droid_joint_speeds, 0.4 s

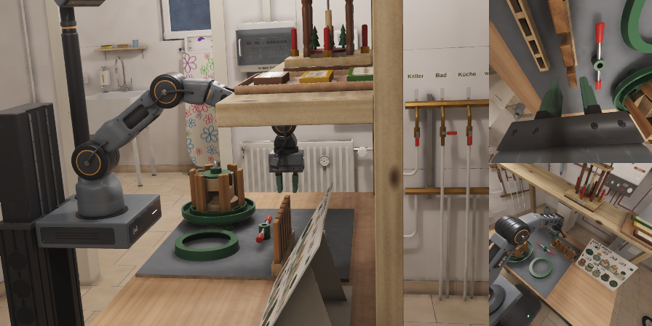R joints -1 45 69 0 67 90, 629 11 176, 0 0 -100, -100 -1 0, 32. Torso joints 585. Base. Camera 875 -1728 657, -20 95 -22, 98 19 -6

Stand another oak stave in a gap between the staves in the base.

[0.00, 0.01, 0.06, -0.01, -0.07, 0.01, 0.66, 0.000, 0.000, 0.000, 0.000]
